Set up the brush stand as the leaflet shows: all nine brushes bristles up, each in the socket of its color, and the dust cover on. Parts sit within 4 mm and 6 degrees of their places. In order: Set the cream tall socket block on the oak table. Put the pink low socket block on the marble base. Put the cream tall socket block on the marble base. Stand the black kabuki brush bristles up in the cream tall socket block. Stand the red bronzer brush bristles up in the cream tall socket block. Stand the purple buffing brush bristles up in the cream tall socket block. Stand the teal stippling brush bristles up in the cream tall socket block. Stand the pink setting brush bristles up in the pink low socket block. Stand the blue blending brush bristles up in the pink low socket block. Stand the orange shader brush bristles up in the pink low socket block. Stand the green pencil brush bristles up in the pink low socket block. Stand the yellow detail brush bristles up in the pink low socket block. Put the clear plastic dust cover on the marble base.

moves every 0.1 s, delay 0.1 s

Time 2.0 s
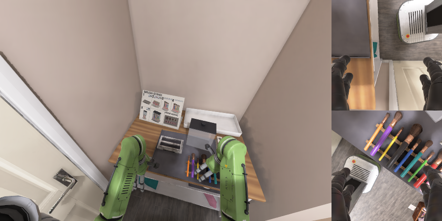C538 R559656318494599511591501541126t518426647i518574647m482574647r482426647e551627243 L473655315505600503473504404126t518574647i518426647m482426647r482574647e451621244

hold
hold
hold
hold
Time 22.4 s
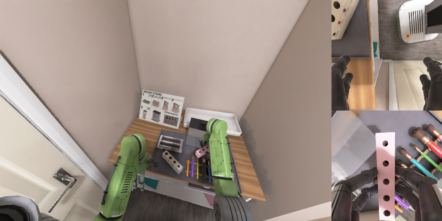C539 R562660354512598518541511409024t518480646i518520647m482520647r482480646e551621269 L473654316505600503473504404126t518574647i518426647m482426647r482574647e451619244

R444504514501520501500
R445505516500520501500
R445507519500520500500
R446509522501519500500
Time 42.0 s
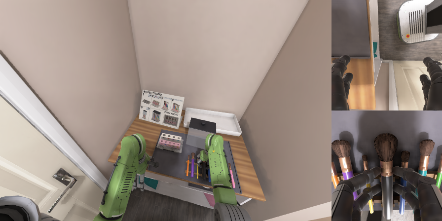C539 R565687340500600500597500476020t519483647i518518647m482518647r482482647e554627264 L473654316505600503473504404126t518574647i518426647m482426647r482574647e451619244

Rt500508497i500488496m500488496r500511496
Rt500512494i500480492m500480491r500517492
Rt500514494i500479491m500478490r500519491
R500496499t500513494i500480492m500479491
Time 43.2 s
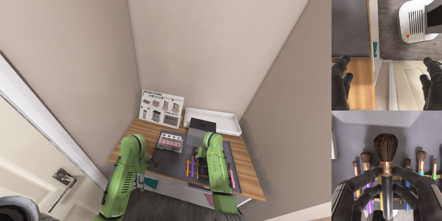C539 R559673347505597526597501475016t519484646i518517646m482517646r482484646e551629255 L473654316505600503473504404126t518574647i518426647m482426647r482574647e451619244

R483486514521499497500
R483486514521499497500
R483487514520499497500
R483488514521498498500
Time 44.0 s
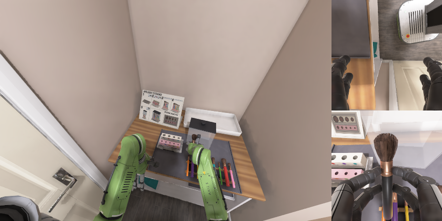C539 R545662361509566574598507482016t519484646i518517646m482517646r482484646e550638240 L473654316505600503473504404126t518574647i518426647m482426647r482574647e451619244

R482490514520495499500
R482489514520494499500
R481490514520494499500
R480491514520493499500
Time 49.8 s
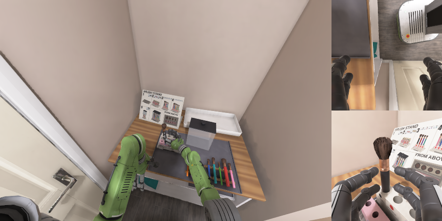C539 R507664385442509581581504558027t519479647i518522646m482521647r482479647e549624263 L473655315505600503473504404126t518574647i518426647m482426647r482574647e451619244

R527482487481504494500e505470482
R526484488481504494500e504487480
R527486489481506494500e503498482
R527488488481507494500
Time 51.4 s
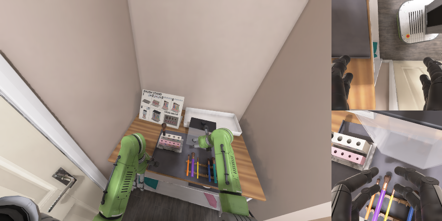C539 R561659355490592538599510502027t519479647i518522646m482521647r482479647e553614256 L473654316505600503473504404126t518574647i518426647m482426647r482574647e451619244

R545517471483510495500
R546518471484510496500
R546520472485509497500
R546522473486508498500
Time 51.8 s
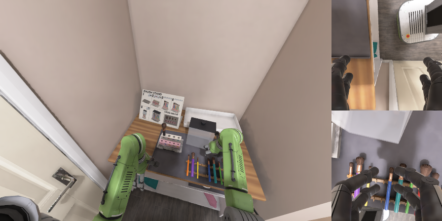C539 R578666345498598521599505488027t519479647i518522646m482521647r482479647e557613259 L473654316505600503473504404126t518574647i518426647m482426647r482574647e451619244

R544524474486507499500
R540525476488506499500
R529523483492504499500
R517519489495503500500
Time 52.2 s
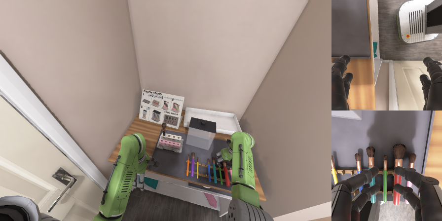C539 R595676334500600503598501478027t519479647i518522646m482521647r482479647e562614263 L473654316505600503473504404126t518574647i518426647m482426647r482574647e451619244

R506511495
R501503498
hold
hold
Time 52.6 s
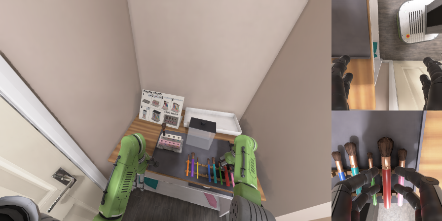C539 R598680332499600500597501476027t519479647i518522646m482521647r482479647e563615264 L473654316505600503473504404126t518574647i518426647m482426647r482574647e451619244

hold
hold
R499505499e500497500
R498509499
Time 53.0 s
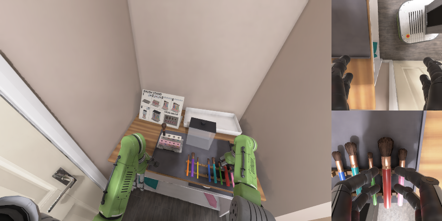C539 R598681332499600500597501476027t519479647i518522646m482521647r482479647e563615264 L473654316505600503473504404126t518574647i518426647m482426647r482574647e451619244

R499511499
R499510499
R500508500
R500507499
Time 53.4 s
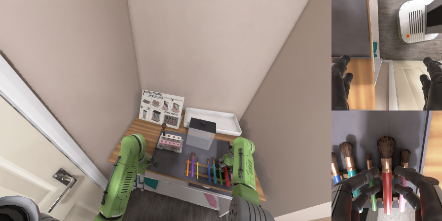C539 R598686332499600500597501476027t519479647i518522646m482521647r482479647e563616264 L473654316505600503473504404126t518574647i518426647m482426647r482574647e451619244

R500504499
Rm500501500
Rm500502500
Ri500501501
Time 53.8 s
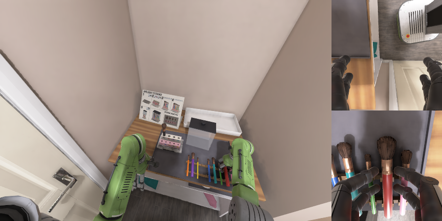C539 R598687332500600500597500476026t519479647i518521646m482520646r482479647e563617264 L473654316505600503473504404126t518574647i518426647m482426647r482574647e451619244

hold
R500500499i500502501m500503501
Rt500503500i500499501m500499501r500503500
Rt500505500i500496501m500497501r500505500
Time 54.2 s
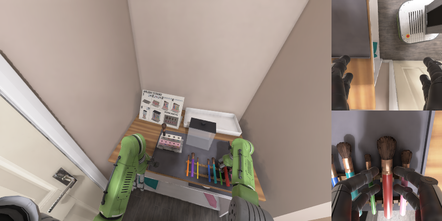C539 R598687332500600500597500476025t519479647i518520646m482520646r482479647e563617264 L473654316505600503473504404126t518574647i518426647m482426647r482574647e451619244

Rt500505500i500495500m500496500r500505500
Rt500505500i500494500m500495500r500505500
Rt500505500i500494500m500495500r500505500
Rt500501500i500498500m500499500r500501500
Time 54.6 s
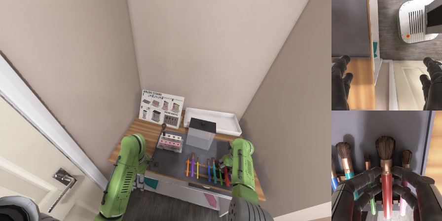C539 R598687332500600500597500476017t519484647i518516648m482517647r482484647e563617264 L473654316505600503473504404126t518574647i518426647m482426647r482574647e451619244

Rt500506497i500491496m500492497r500508497
Rt500511495i500483492m500485493r500516493
Rt500515493i500479489m500480490r500521490
R499493499i500480491m500481492r500520491
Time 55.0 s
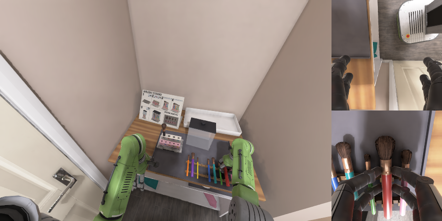C539 R598687332500600500597500476014t519485647i518514646m482515646r482485646e563617264 L473654316505600503473504404126t518574647i518426647m482426647r482574647e451619244

R498487500501499500500i500481492m500482493e499499498
R492482505504497501500m500483493e497503496 Le500499500
R485482509507495503500e496507495 Le500498500
R476482514510492505500e494507493 Le500497500
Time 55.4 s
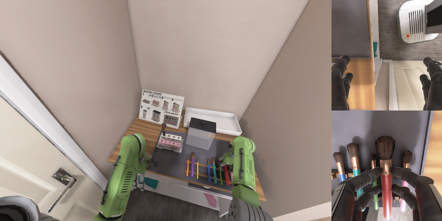C539 R595680334498600505598503480014t519485646i518514646m482515646r482485646e562617262 L473654315505600503473504404126t518574647i518426647m482426647r482574647e451618244

R470483518513489507500e494505492
R467483520514488508500e493503491
R466483520515488508500e494507492 Le500500500
R465482520516489507500e494510492
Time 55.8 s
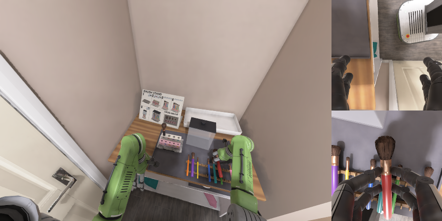C539 R582674343486596523599515498014t519485646i518514646m482515646r482485646e559619259 L473654316505600503473504404126t518574647i518426647m482426647r482574647e451618244

R465482519516489507500e494509492 Le500500500
R465481518516489507500e495506493
R465480519516489507500e495504494
R465480519517490507500e496506494 Le500500500
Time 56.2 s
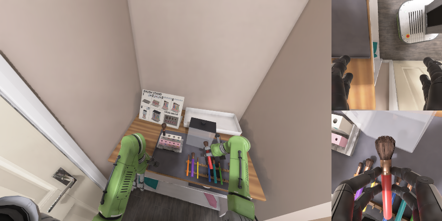C539 R567666352473587540596522517014t519485646i518514646m482515646r482485646e556622256 L473654316505600503473504404126t518574647i518426647m482426647r482574647e451618244

R465480519517490507500
R465480518517490507500
R465481518517491507500
R465480518518491507500
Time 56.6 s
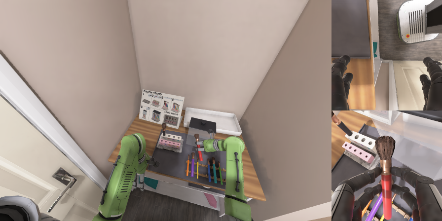C539 R552657361459573555590524536014t519485646i518514646m482515646r482485646e555625254 L473654316505600503473504404126t518574647i518426647m482426647r482574647e451618244

R466481518518492507500
R466482519519492507500
R466484519519493507500
R467487519519494506500
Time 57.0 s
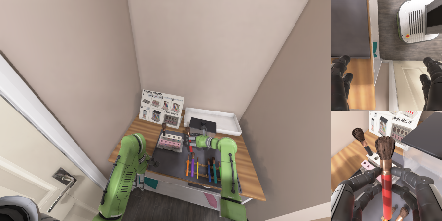C539 R538650369446553566583521552014t519485646i518514646m482515646r482485646e554628254 L473654316505600503473504404126t518574647i518426647m482426647r482574647e451618244

R468488520519494506500
R468491520519494507500
R468494520519495507500
R469498521520496507500
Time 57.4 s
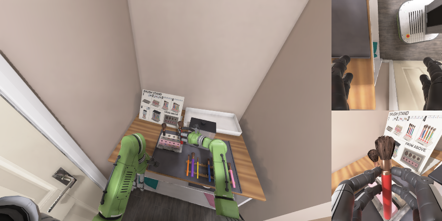C539 R524645378437530572577513563013t519485646i518514646m482515646r482485646e553633257 L473654316505600503473504404126t518574647i518426647m482426647r482574647e451618244

R470502523520496507500
R470508524519497507500
R472513523516498506500
R480516517511499504500
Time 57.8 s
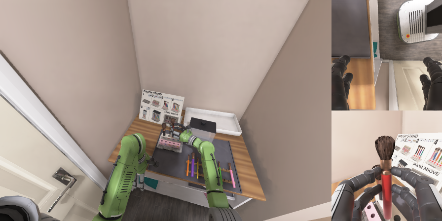C539 R511647388432505573573502568014t519485646i518514646m482515646r482485646e551638265 L473654316505600503473504404126t518574647i518426647m482426647r482574647e451618244

R489514510506500502500
R496509504
R499503500
hold
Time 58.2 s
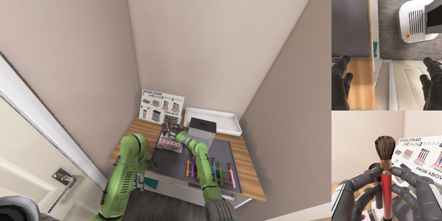C539 R509651391431500573573500569014t519485646i518514646m482515646r482485646e550639269 L473654315505600503473504404126t518574647i518426647m482426647r482574647e451618243

hold
R500501499
R500503498
R500503498
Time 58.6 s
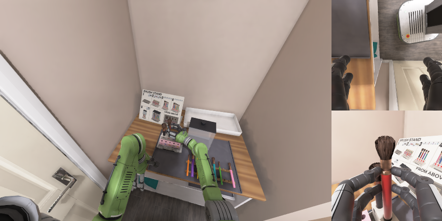C539 R509652391432500573573500568014t519485646i518514646m482515646r482485646e550639269 L473654315505600503473504404126t518574647i518426647m482426647r482574647e451618244

R500503498
R500503499
R500505499
R500509499
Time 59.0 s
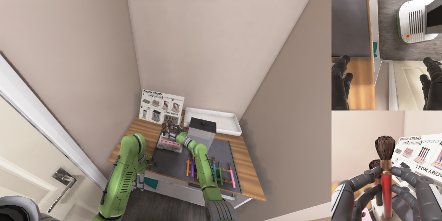C539 R509654391431500573573500569014t519485646i518514646m482515646r482485646e550640269 L473654315505600503473504404126t518574647i518426647m482426647r482574647e451618244

R500513499
R500517499
R500518499
R500517499
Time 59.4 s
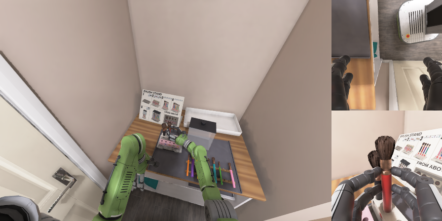C539 R509660390431500573573500569014t519485646i518514646m482515646r482485646e550641270 L473654315505600503473504404126t518574647i518426647m482426647r482574647e451618244

R500514499
R500510499
R500506499
R500502499
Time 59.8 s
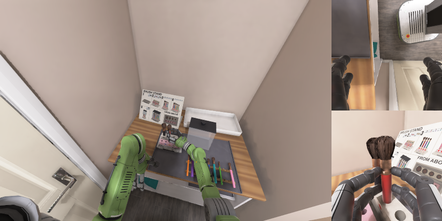C539 R509665390431500573573500569014t519485646i518514646m482515646r482485646e550641271 L473654315505600503473504404126t518574647i518426647m482426647r482574647e451618244

R500500499
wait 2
Rt500507497i500491497m500491497r500511496
Rt500499500i500499500m500499500r500501500
Ri500501500m500501500r500499500
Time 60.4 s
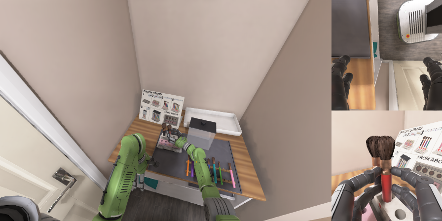C539 R509665391431500573573500569015t519484647i518515646m482515646r482484647e550641272 L473654315505600503473504404126t518574647i518426647m482426647r482574647e451618244

Rt500499500i500501500m500501500r500498500
Rt500499500i500502500m500502500
Rt500498500i500502500m500502500r500498500
Rt500498500i500502500m500502500
Ri500502500r500498500
Ri500502500m500501500
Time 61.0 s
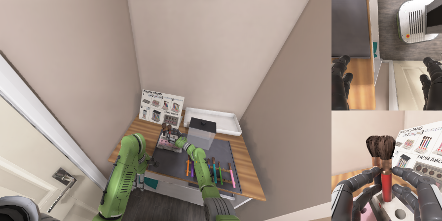C539 R509665390431500573573500569022t519480647i518518647m482519646r482481647e550641271 L473654315505600503473504404126t518574647i518426647m482426647r482574647e451618244

Rt500499500i500502500m500501500
R502499496m500501500r500499500
R507499491m500501500
R512499486498501499500
R515499482493502498500m500501500
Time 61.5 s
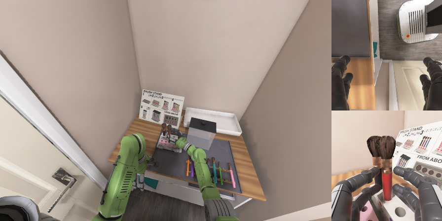C539 R510666388432500573573500568024t519480647i518520647m482519646r482480647e551642268 L473654315505600503473504404126t518574647i518426647m482426647r482574647e451618243

R515498481489504497500
R513497482485506496500
R512498484484507495500
R511498485483507495500
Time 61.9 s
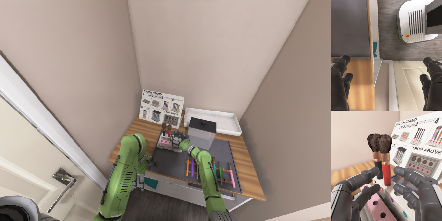C539 R516665381437517576577508563024t519480647i518520647m482520646r482480647e551640257 L473654315505600503473504404126t518574647i518426647m482426647r482574647e451618244

R511499486483508495500
R510500486483508495500
R510501486483508495500
R511501486482508495500
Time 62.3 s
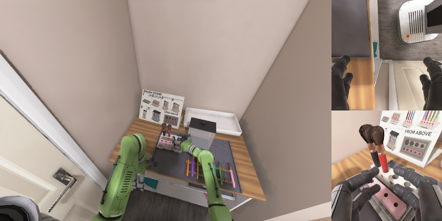C539 R522666375449542575585517549024t519480647i518520647m482520646r482480647e551635251 L473654316505600503473504404126t518574647i518426647m482426647r482574647e451618244

R511502486482508495500
R511502486483508495500
R511503486483508495500
R512503485483508495500
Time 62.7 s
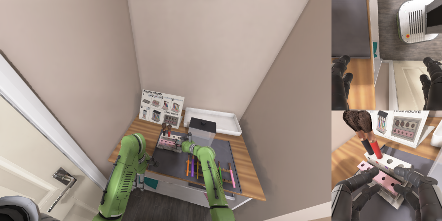C539 R526668370459560569591521536024t519480647i518520647m482520646r482480647e550629250 L473654316505600503473504404126t518574647i518426647m482426647r482574647e451618244

R512504485483509495500
R512505485483509495500
R512505485483509495500
R513505485483509495500
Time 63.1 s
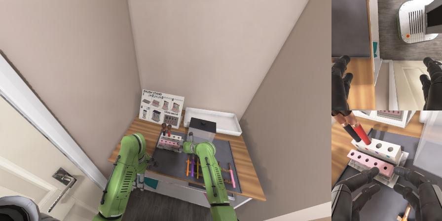C539 R531670364471577557596521519024t519480647i518520647m482520646r482480647e550624252 L473654316505600503473504404126t518574647i518426647m482426647r482574647e451618244

R513505484483509495500
R513505484483508495500e499493513
R513506484483508495500e499496515
R513507484483509495500e499498516
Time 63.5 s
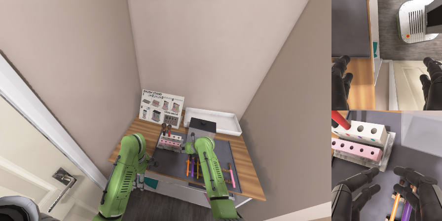C539 R537673357483590539598517503024t519480647i518520647m482520646r482480647e550621256 L473654316505600503473504404126t518574647i518426647m482426647r482574647e451618244

R513507484483509494500e499496517
R513507484483509494500e499493517
R513507484483509495500e499491518
R512508484484508496500
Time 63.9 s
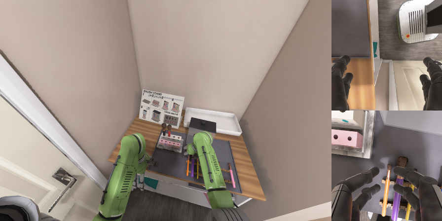C539 R543677350494598518599509486024t519480647i518520647m482520646r482480647e549619262 L473654316505600503473504404126t518574647i518426647m482426647r482574647e451618244

R511508487486507496500
R508508490490505497500
R504505494494503498500
R501502496
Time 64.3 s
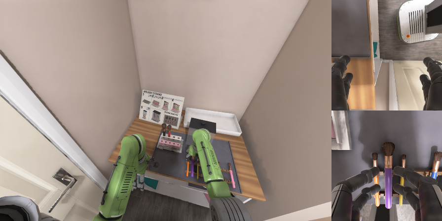C539 R547681345499600501597501477024t519480647i518520647m482520646r482480647e549618267 L473655316505600503473504404126t518574647i518426647m482426647r482574647e451619244

hold
hold
hold
R501505499
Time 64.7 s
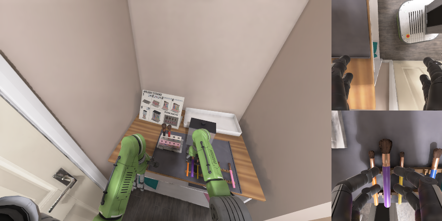C539 R547681344500600500597500476024t519480647i518520647m482520646r482480647e549617267 L473655316505600503473504404126t518574647i518426647m482426647r482574647e451619244

R501510499
R501512499
R500510499
R500509499
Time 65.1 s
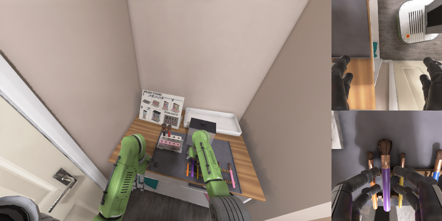C539 R548685344500600500597500476024t519480647i518520647m482520646r482480647e549619267 L473655316505600503473504404126t518574647i518426647m482426647r482574647e451619244

R500508499
R500505499
hold
hold
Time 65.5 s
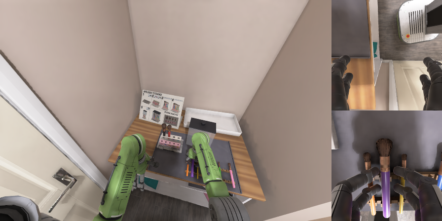C539 R548688344500600500597500476024t519480647i518520647m482520646r482481646e549620267 L473655316505600503473504404126t518574647i518426647m482426647r482574647e451619244

Rr500498500
Rt500505500i500495500m500496500r500504500
hold
R500500499t500505500i500495500m500496500
Rt500501500i500495500m500496500r500499500
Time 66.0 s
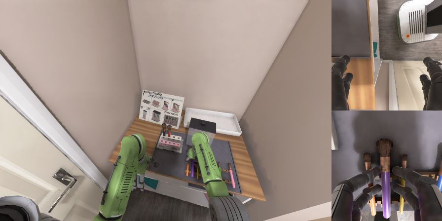C539 R548688344500600500597500476017t519483647i518516647m482517646r482483647e549620267 L473655316505600503473504404126t518574647i518426647m482426647r482574647e451619244

Ri500495500m500496500
Ri500495500m500496500
Ri500500499m500496500
Rm500495500
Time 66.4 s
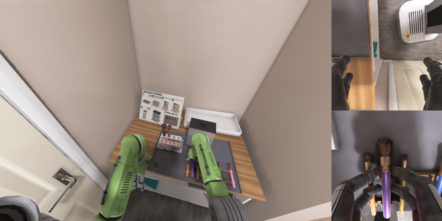C539 R548688344500600500597500476015t519483647i518513647m482514647r482482646e549620267 L473655316505600503473504404126t518574647i518426647m482426647r482574647e451619244

Rt500504499i500495498m500497499r500504499
Rt500510496i500486495m500490495r500511496
Rt500515494i500480492m500483492r500519493
Rt500515494i500479491m500481491r500520492
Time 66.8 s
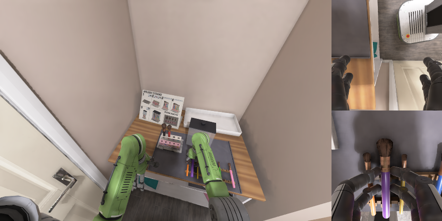C539 R548688344500600500597500476012t519484647i518512646m482512646r482483646e549620267 L473655316505600503473504404126t518574647i518426647m482426647r482574647e451619244

R500496499
R500490499t500514494r500518493
R499484501502499500500
R497480503505497501500i500479490
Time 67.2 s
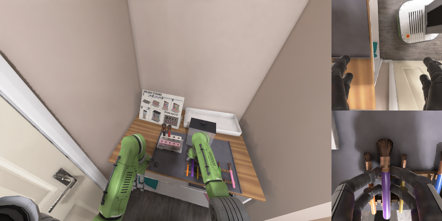C539 R548685344500600501597500476011t519485647i518512646m482512646r482484646e549619267 L473655315505600503473504404126t518574647i518426647m482426647r482574647e451619244

R494479507510496502500
R491480511514494504500
R489481513516492504500
R488481513517492504500
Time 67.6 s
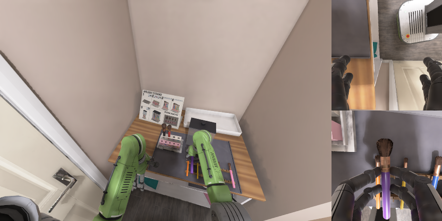C539 R545677349496599516598507484011t519485646i518512646m482512646r482484646e549620261 L473655316505600503473504404126t518574647i518426647m482426647r482574647e451619244

R486483513518492504500
R486484514518492505500
R486485514518492505500
R486485514518492504500
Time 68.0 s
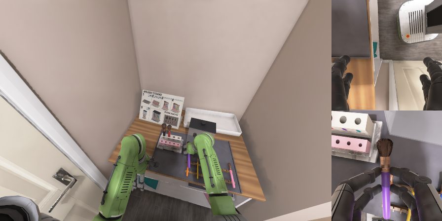C539 R539670356487591539599515498011t519485646i518512646m482512646r482484646e550623254 L473655316505600503473504404126t518574647i518426647m482426647r482574647e451619244

R485487513518492504500
R485486513518492505500
R486487514518492505500
R486487514518492504500
